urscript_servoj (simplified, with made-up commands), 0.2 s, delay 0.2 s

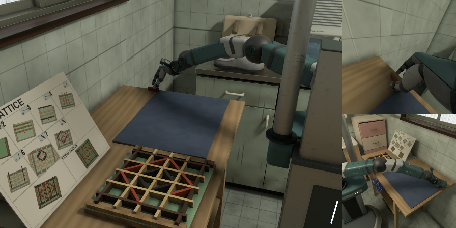R joints -65 71 44 13 44, 390 777 38, -23 49 -84, 86 51 7, 15, tips 15 26 124, 15 67 126, 6 43 74. Torso joints 545. Base. Camera -1014 160 662, 83 32 -45, 36 -93 1
servoj([-1.1283, 1.2479, 0.7679, 0.2342, 0.7663])
rq_move(216)
set_thumb([0.015, 0.026, 0.124])
set_index([0.015, 0.067, 0.126])
set_middle([0.006, 0.043, 0.074])
set_torso([0.545])
set_base([0.000, 0.000, 0.0000])

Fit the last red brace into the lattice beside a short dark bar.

servoj([-1.1272, 1.2681, 0.7604, 0.2203, 0.7660])
rq_move(215)
set_index([0.015, 0.068, 0.126])
set_base([0.000, 0.000, 0.0005])
